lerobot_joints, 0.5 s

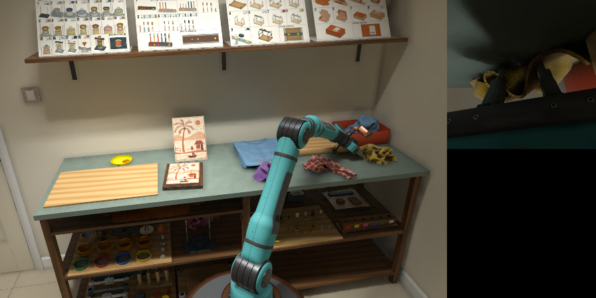R joints 8 28 86 -56 40 80, 1000 -247 17, 47 -60 -64, 79 62 0, 45. Base. Camera -957 -462 905, 79 45 -42, 48 -88 -3
{"j1.pos": 7.7, "j2.pos": 27.8, "j3.pos": 86.0, "j4.pos": -56.0, "j5.pos": 40.3, "j6.pos": 80.4, "grip.pos": 41, "forward.pos": 0.0, "left.pos": 0.0, "turn_left.pos": 0.0}

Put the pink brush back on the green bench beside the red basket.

{"j1.pos": 6.0, "j2.pos": 24.0, "j3.pos": 86.0, "j4.pos": -52.1, "j5.pos": 43.8, "j6.pos": 76.5, "grip.pos": 41, "forward.pos": 0.0, "left.pos": 0.0, "turn_left.pos": 0.0}
